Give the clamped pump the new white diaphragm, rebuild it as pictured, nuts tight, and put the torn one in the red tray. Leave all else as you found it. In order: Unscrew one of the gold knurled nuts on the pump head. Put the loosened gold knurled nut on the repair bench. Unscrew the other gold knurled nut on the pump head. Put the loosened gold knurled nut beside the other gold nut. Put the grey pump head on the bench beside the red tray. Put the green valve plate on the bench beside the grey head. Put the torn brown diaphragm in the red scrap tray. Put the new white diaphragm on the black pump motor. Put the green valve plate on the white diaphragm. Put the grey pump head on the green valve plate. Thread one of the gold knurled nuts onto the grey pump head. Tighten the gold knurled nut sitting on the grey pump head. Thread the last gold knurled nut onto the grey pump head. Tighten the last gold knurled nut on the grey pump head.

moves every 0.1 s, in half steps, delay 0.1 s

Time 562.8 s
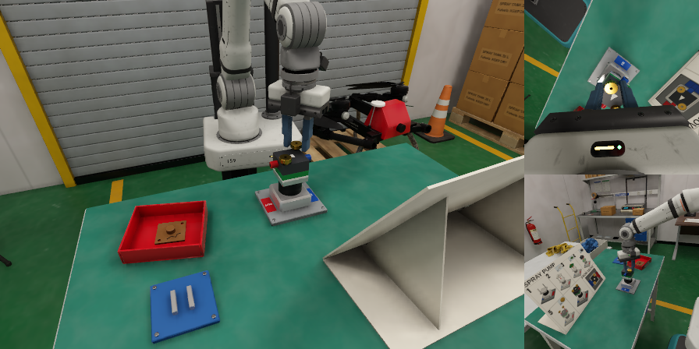C534 R516578393500600500594500466031e486484474

R500500500500390500500
R500500500499390501500
R500500500499388501500
R501498501500388500500
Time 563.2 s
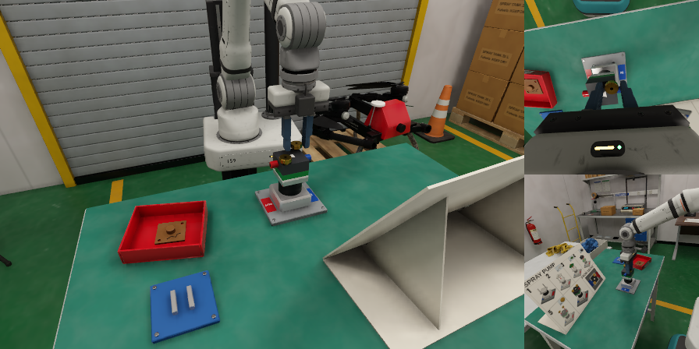C534 R516578393500600500589500545031e486484474

R500498500501390501500
R500500500500390500500
R500500500500390500500
R500500500499390501500
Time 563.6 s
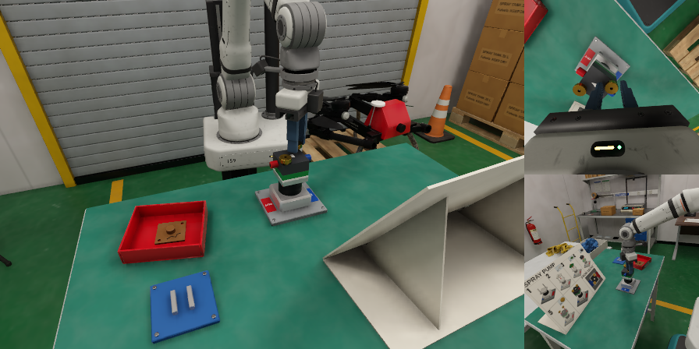C534 R516578393500600500529499596031e486484474

R500500500499388501500
R500500500500388500500
R500498500500390500500
R500500500500390500500
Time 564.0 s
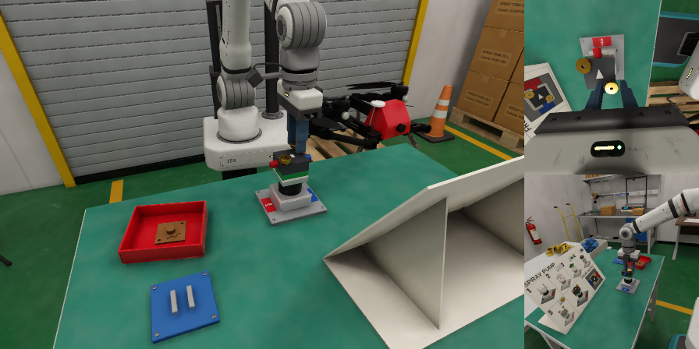C534 R516578393500600500459500591031e486484474

R499500501500390500500
R500500500500388500500
R500500500499388501500
R500500500499396501487
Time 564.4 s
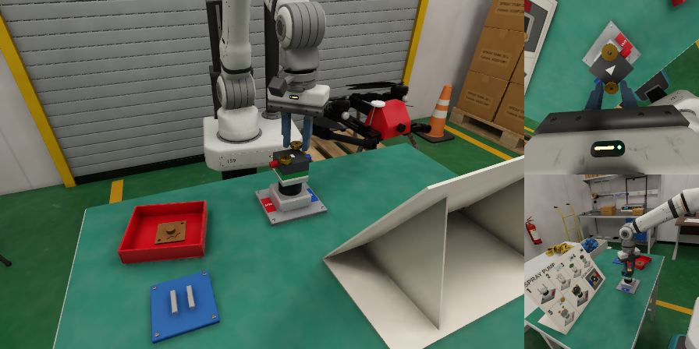C534 R516578393500600500403500522031e486484474

R500498500500428500500
R500498500500462500500
R500498500500486500500
R500498500500496500500
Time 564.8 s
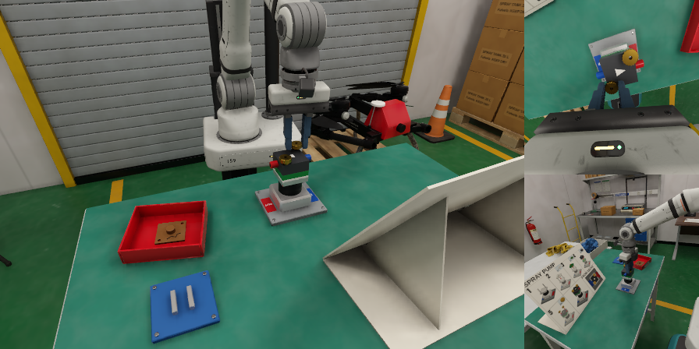C534 R516578393500600500401500487024e486484474

R500498500500500500492
hold
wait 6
R500496500500546500500
R500496500500592500500
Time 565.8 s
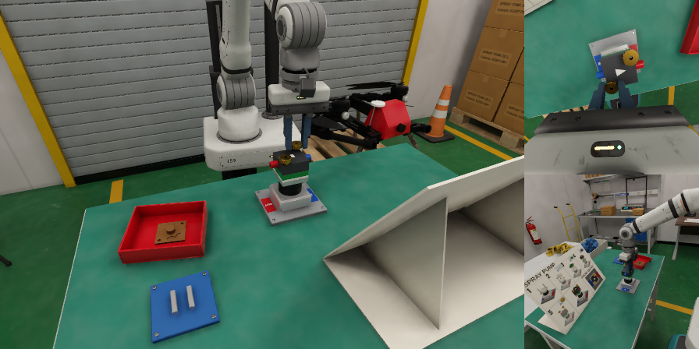C534 R516578393500600500401500487023e486484474

R500496500500612500500
R500496500500614500500
R500496500500614500500
R500496500499614499500
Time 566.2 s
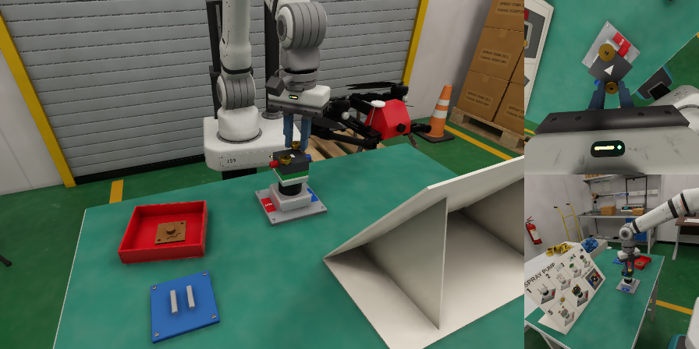C534 R516578393500600501424499566023e486484474

R500496500499614499500
R500496500500614500500
R500496500500614500500
R500496500500614500500
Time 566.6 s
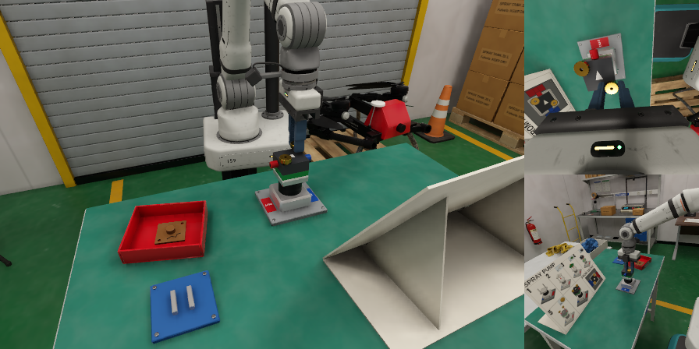C534 R516578393500600500498500600023e486484474

R500496500500612500500
R500496500499612499500
R500496500499614499500
R500496500500614500500
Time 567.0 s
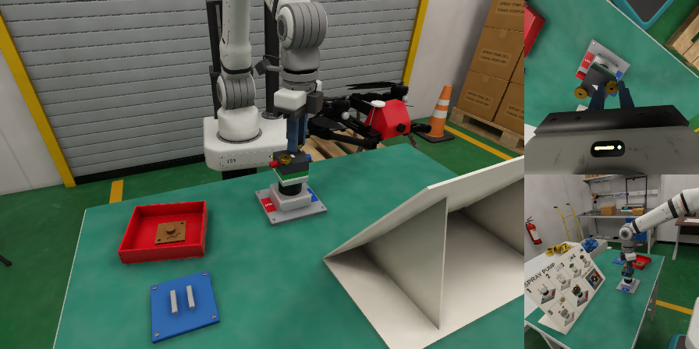C534 R516578393500600500572500569023e486484474

R500496500500614500500
R500496500499614499500
R501496501499614499500
R500498503500614500504
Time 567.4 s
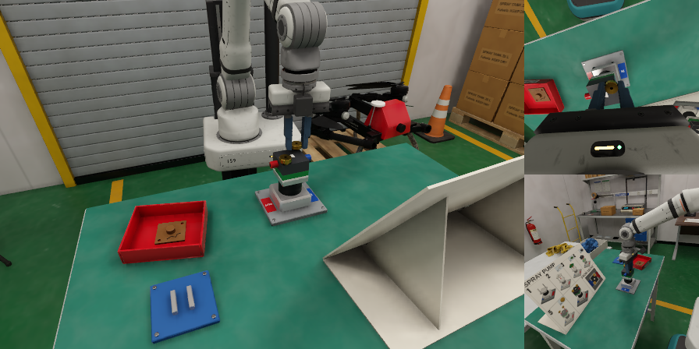C534 R516578393500600500600500503023e486484474

R501498501500614500500
R501498501499614499500
R501498501499614499500
R501498501500614497500
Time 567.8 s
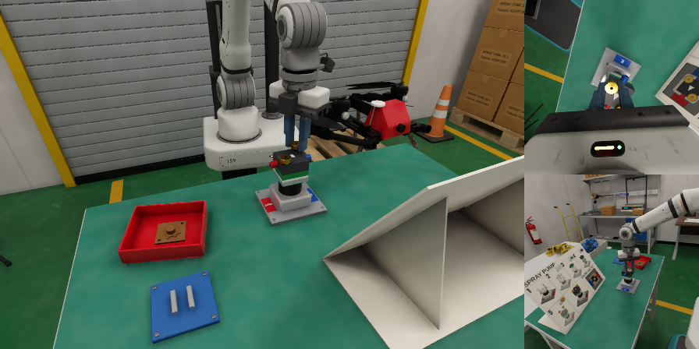C534 R516578393499600500569501427022e486484474

R501498501500614497500
R501498501499614499500
R501498501499612499500
R503498500499612499500
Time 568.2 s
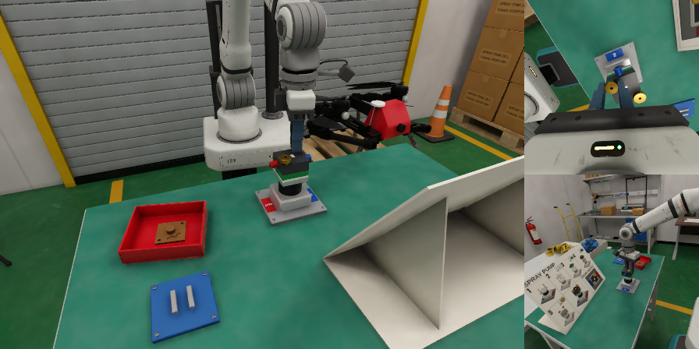C534 R516578393500600501492501400022e486484474

R503498500499614499500
R503496500499606499510
R503498500499560499509
R500498500500504500500
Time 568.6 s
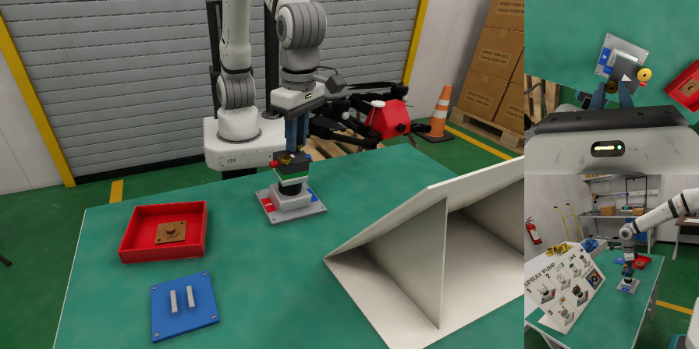C534 R516577393500600500419500442030e486484474

R499500501500448500500
R500500500500410500500
R500500500500392500500
R500500500500388500500
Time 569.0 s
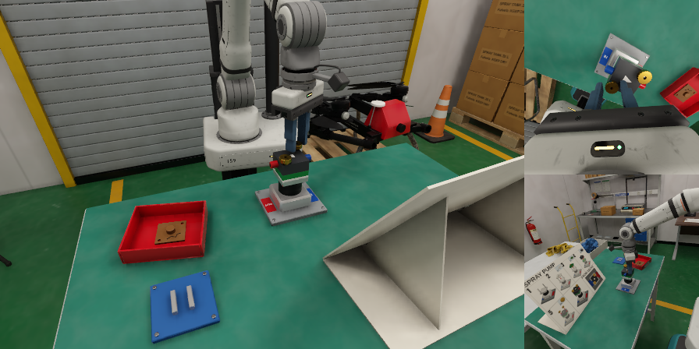C534 R516577394500600500442500418031e486484474

R500500500500390500500
R499500501500390500500
R500500500500388500500
R500500500500388500500
